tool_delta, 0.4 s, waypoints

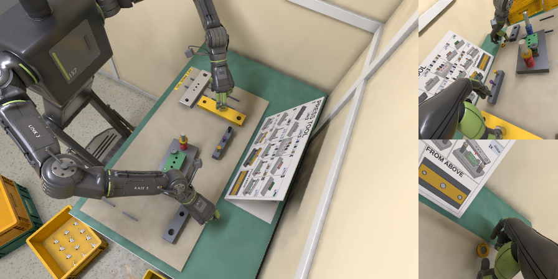R 43 945 203, -1 100 0, 85 1 -53, 25, tips 16 19 106, 17 74 108, 6 44 74, -10 40 66, -21 39 60. L 82 817 616, 0 100 0, -30 0 95, 70, tips 15 -4 124, 24 -89 126, 7 -89 125, -10 -40 66, -21 -40 59. Base. Camera 972, 6 88 46, 100 -7 0

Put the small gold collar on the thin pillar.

R498500521500500500499t500500500i500499499m500500500r500500500l500500500 L500500500500500500501t500500500i500500500m500500500r500500499l500500500
